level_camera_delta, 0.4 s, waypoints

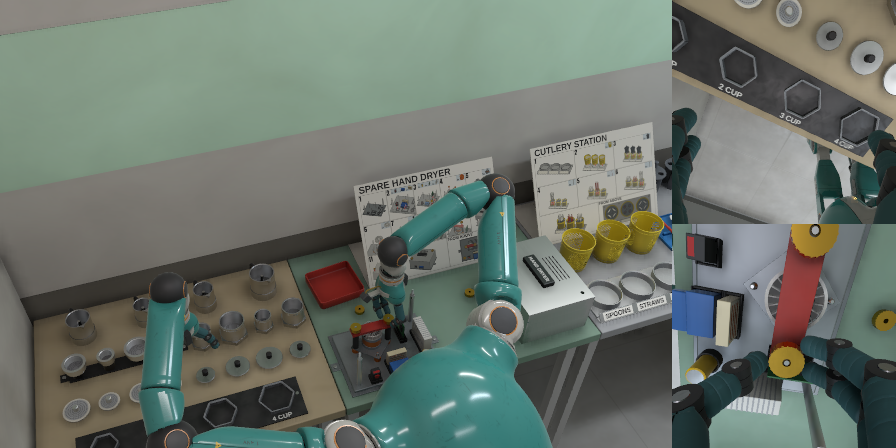R 121 1371 1144, 0 100 0, -53 0 85, 25, tips 0 -21 145, 12 21 147, -12 21 147. L -340 1260 929, 0 100 0, 74 0 68, 126, tips 0 75 145, 12 -74 147, -12 -74 147. Base. Camera 2346, -1 68 74, 100 1 0

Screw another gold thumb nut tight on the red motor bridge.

R502500501500400499503t500498500i500501500m500500500 L500500500 B500500500
